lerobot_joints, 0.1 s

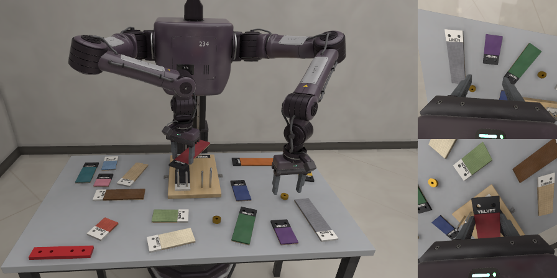R joints 96 20 -111 123 -72 -5 42, 315 -48 987, 0 -1 -100, -52 -85 1, 57. L joints 103 47 -125 93 -64 8 -41, 500 284 972, -1 0 -100, 6 -100 0, 70. Torso joints 839. Base. Camera 1238 -55 1553, -88 10 -47, 9 100 3
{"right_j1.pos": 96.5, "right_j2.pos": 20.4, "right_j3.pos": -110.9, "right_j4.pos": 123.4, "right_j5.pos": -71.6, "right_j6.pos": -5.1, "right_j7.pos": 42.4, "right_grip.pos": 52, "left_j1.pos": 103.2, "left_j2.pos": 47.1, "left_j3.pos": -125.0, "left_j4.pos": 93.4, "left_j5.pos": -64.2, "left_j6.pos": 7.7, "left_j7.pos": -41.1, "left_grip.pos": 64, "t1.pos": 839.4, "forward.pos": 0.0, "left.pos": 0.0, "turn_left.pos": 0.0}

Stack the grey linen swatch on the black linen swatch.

{"right_j1.pos": 96.7, "right_j2.pos": 9.1, "right_j3.pos": -109.7, "right_j4.pos": 117.7, "right_j5.pos": -70.5, "right_j6.pos": -2.7, "right_j7.pos": 29.4, "right_grip.pos": 43, "left_j1.pos": 101.5, "left_j2.pos": 47.1, "left_j3.pos": -124.9, "left_j4.pos": 81.5, "left_j5.pos": -65.1, "left_j6.pos": 11.2, "left_j7.pos": -51.1, "left_grip.pos": 64, "t1.pos": 838.8, "forward.pos": -0.2, "left.pos": 0.0, "turn_left.pos": 0.0}
